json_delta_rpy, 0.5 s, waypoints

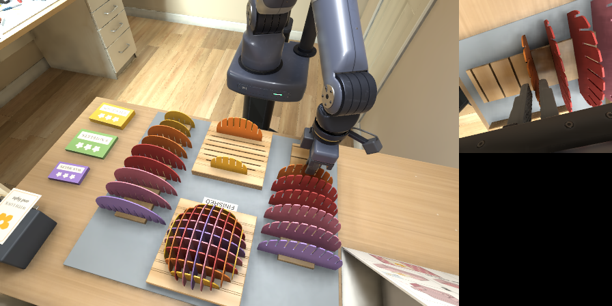R 501 203 947, -1 0 -100, 100 1 -1, 13. Base. Camera 879 85 1441, -59 -14 -80, -25 97 2

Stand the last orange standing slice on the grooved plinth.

{"arm": {"position": {"x": 0.2, "y": 0.0, "z": 11.1}, "grip": 0.00}, "base": {"forward": -0.1, "left": -0.1, "turn_left": 0.0}}
